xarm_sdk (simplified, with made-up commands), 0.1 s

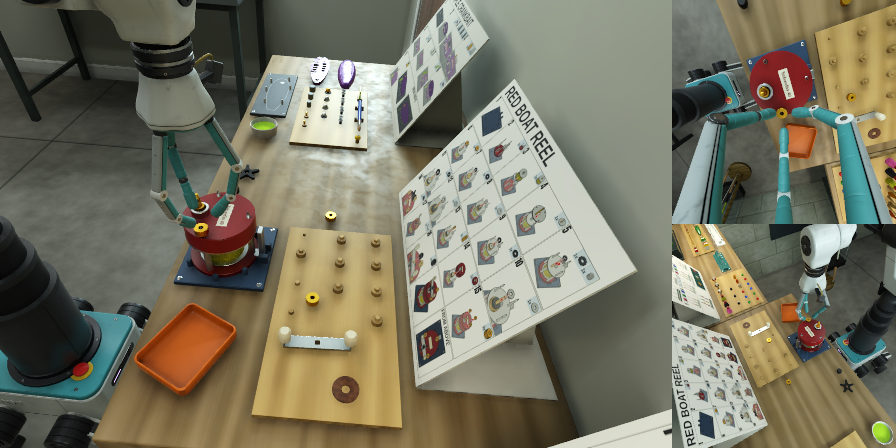R 459 -51 142, 0 0 -100, 69 -72 0, 29, tips 0 -21 199, 18 10 200, -18 10 200. Base. Camera 662 -470 530, -2 73 -68, 99 8 6
arm.set_servo_cartesian([458.6, -50.9, 142.4, 179.9, -0.2, 43.8])
arm.set_gripper_position(140)
arm.move_thumb(0.0, -20.7, 199.5)
arm.move_index(18.4, 9.9, 200.0)
arm.move_middle(-17.9, 10.5, 199.5)
base.move(0.0, 0.0, 0.0)

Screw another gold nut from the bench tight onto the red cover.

arm.set_servo_cartesian([492.2, -20.5, 164.4, 180.0, -0.3, 68.8])
arm.move_thumb(0.0, -21.3, 199.5)
arm.move_index(18.5, 10.1, 200.0)
arm.move_middle(-17.1, 11.3, 199.4)
base.move(-0.1, 0.1, 0.0)
